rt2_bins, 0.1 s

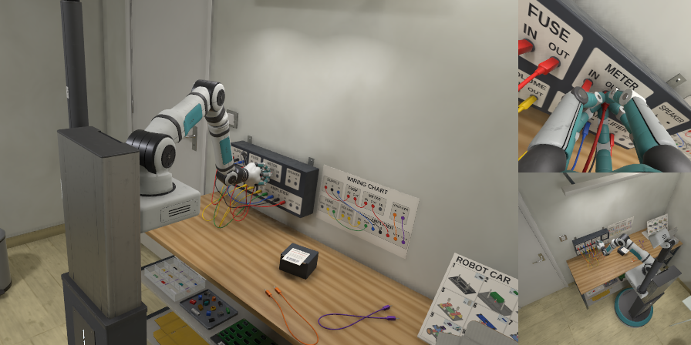R 791 213 1031, 98 -1 -18, -6 -95 -30, 6, tips 0 -10 144, 10 -3 145, 6 10 146, -9 7 145, -9 -6 146. Base. Camera -550 -998 1688, 68 64 -34, 71 -70 9

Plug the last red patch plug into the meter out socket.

0 128 128 128 128 128 128 206 128 128 128 128 128 128 128 128 128 128 128 128 128 128 128 128 128 128
